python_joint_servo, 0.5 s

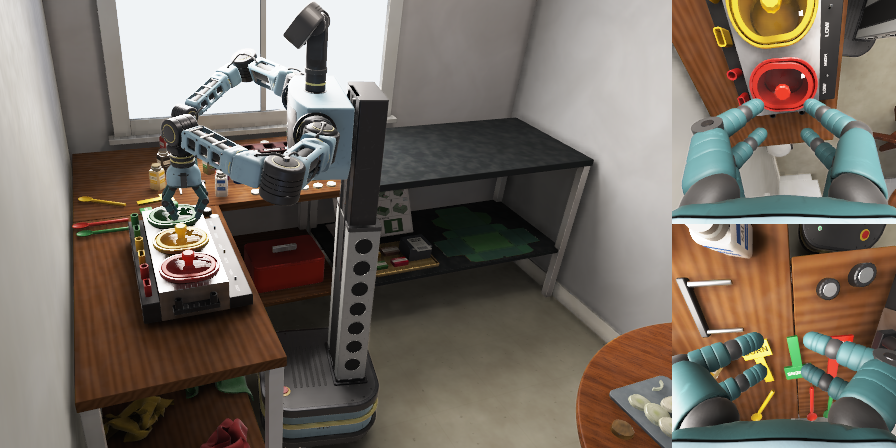R joints 103 60 -124 108 -90 67 129, 442 -281 119, -1 1 -100, -12 99 1, 34, tips 19 -25 109, 19 25 110, -19 25 109, -19 -25 109. L joints 98 70 -88 117 -84 97 -129, 419 279 278, 0 1 -100, -100 -6 0, 40, tips 19 28 131, 19 -28 131, -19 -28 131, -19 28 131. Torso joints 753. Base. Camera 315 1636 1013, -18 -85 -49, -98 18 6
right.servo_j([1.801, 1.050, -2.164, 1.884, -1.574, 1.161, 2.254])
right.gripper.move(0.034)
right.move_thumb(0.019, -0.025, 0.109)
right.move_index(0.019, 0.025, 0.110)
right.move_middle(-0.019, 0.025, 0.109)
right.move_ring(-0.019, -0.025, 0.109)
left.servo_j([1.714, 1.213, -1.543, 2.035, -1.458, 1.694, -2.253])
left.gripper.move(0.040)
left.move_thumb(0.019, 0.028, 0.131)
left.move_index(0.019, -0.028, 0.131)
left.move_middle(-0.019, -0.028, 0.131)
left.move_ring(-0.019, 0.028, 0.131)
torso.move(0.753)
base.move(0.000, 0.000, 0.000)

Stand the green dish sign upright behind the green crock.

right.servo_j([1.805, 1.054, -2.165, 1.896, -1.580, 1.163, 2.263])
right.move_thumb(0.019, -0.026, 0.109)
left.servo_j([1.715, 1.223, -1.542, 2.043, -1.457, 1.694, -2.254])
base.move(0.047, -0.061, 0.176)
